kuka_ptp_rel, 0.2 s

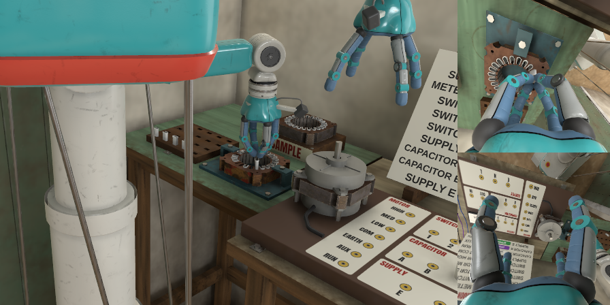R joints 82 22 -80 88 84 -82 -8, 419 -6 322, 0 0 -100, 0 100 0, 126, tips 0 -73 123, 72 0 123, 0 72 123, -72 0 123. L joints 4 6 -1 93 7 -95 96, 364 306 81, 1 -1 -100, 6 -100 1, 7, tips 0 10 123, 9 0 123, 0 -10 123, -9 0 123. Torso joints 682. Base. Camera -24 -689 534, 28 87 -40, 96 -28 6

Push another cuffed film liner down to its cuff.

R: PTP_REL {A1 0.01, A2 -0.06, A3 0.00, A4 -0.13, A5 0.02, A6 -0.01, A7 -0.07}
L: PTP_REL {A1 0.51, A2 -4.26, A3 4.66, A4 -0.75, A5 -4.47, A6 -0.36, A7 11.81}
L: GRIP(0.0)
L: SET_thumb({thumb_x 0.0, thumb_y -2.0, thumb_z 0.2})
L: SET_index({index_x -1.6, index_y 0.0, index_z 0.3})
L: SET_middle({middle_x 0.0, middle_y 1.4, middle_z -0.1})
L: SET_ring({ring_x 1.1, ring_y 0.0, ring_z 0.0})
